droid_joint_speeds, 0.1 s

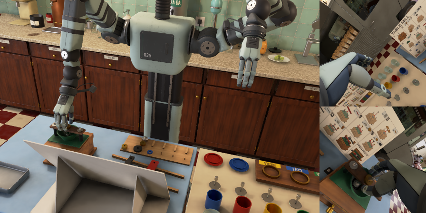R joints 136 7 -9 127 -9 28 -12, 464 -250 154, 0 0 -100, 100 -1 0, 35, tips 13 15 104, 20 63 105, 5 63 105, -8 34 55. L joints 170 61 47 110 79 -17 -47, 438 344 445, 0 0 -100, -100 0 0, 81, tips 13 10 103, 18 -89 104, 3 -89 105, -11 -90 102. Torso joints 814. Base. Camera 1241 282 776, -84 -19 -51, -25 97 6

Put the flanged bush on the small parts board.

[0.00, 0.00, 0.00, 0.00, 0.00, 0.00, 0.00, 0.67, 0.000, 0.000, 0.000, 0.000, 0.000, 0.000, 0.000, 0.000, 0.000, 0.000, 0.000, 0.000, 0.00, 0.00, 0.00, 0.00, 0.00, 0.00, 0.00, 0.00, 0.000, 0.000, 0.000, 0.000, 0.000, 0.000, 0.000, 0.000, 0.000, 0.000, 0.000, 0.000, 0.000, 0.000, 0.000, 0.00]
